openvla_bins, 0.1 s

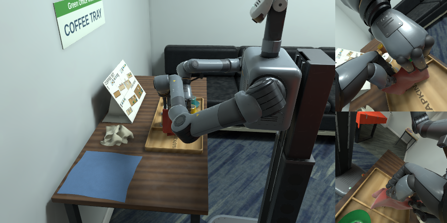R 108 -6 1435, 6 88 48, -12 48 -87, 0, tips 15 33 123, 24 49 125, 6 50 125, -13 48 121. L 16 -13 1447, 7 88 47, -13 48 -87, 0, tips 16 -35 124, 24 -51 125, 6 -52 125, -13 -48 121. Base. Camera 868, -2 -87 -49

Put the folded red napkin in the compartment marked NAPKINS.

128 133 128 128 128 128 0 128 128 128 128 128 128 128 128 128 128 128 128 128 133 128 128 128 128 1 128 128 128 128 128 128 128 128 128 128 128 128 128 128 128
